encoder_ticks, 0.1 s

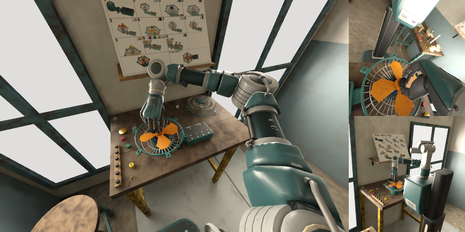R joints 97 39 -92 90 134 -95 -90, 410 -83 143, 0 0 -100, -80 60 0, 21, tips 15 28 124, 24 64 125, 6 64 125, -10 40 64, -21 39 58. Torso joints 562. Base. Head -21 43. Camera 70 -32 499, 71 -26 -66, -36 -93 -2
3152,2496,999,3071,3578,971,1029,21,15,28,124,24,64,125,6,64,125,-10,40,64,-21,39,58,562,0,0,2048,1811,2543

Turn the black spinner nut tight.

3154,2518,997,3093,3575,1012,1086,6,16,40,121,23,57,124,6,58,124,-10,40,61,-20,40,55,562,0,0,2048,1811,2543
